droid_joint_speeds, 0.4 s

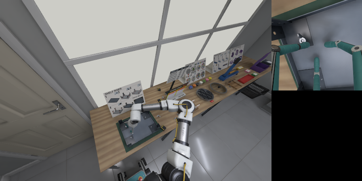R joints 122 51 -119 118 -86 64 19, 489 -132 24, 14 13 -98, -70 -69 -19, 44, tips 0 -27 199, 25 15 199, -25 14 199. Torso joints 233. Base. Camera 180 -43 951, 59 -29 -75, -44 -90 0

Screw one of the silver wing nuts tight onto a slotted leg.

[-0.03, -0.12, 0.03, -0.03, -0.01, -0.02, 0.08, 0.76, 0.000, -0.004, 0.001, 0.000, 0.000, 0.000, 0.000, 0.000, 0.000, 0.002, 0.000, 0.000, 0.000]
